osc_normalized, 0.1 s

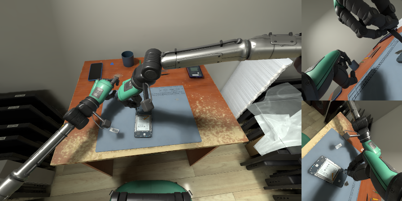R 435 65 850, 18 -17 -97, 2 98 -17, 0, tips 15 36 125, 21 47 122, 4 52 123, -9 33 67, -19 34 62. L 555 162 823, 74 -24 -63, -53 37 -76, 11, tips 17 -29 106, 18 -65 108, 7 -44 74, -10 -40 66, -21 -39 60. Base. Head 0 44. Camera 148 0 1258, 60 0 -80, 0 -100 0

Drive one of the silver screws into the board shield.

[-0.002, -0.005, 0.002, -0.009, 0.001, 0.270, 1.00, 0.000, 0.000, 0.000, 0.000, 0.000, 0.000, 0.000, 0.000, 0.000, 0.000, 0.000, 0.000, 0.000, 0.000, 0.000, 0.000, 0.000, 0.000, 0.000, 0.000, 0.000, 0.77, 0.000, 0.000, 0.000, 0.000, 0.000, 0.000, 0.000, 0.000, 0.000, 0.000, 0.000, 0.000, 0.000, 0.000, 0.000, 0.000, 0.000, 0.000, 0.000, 0.000]
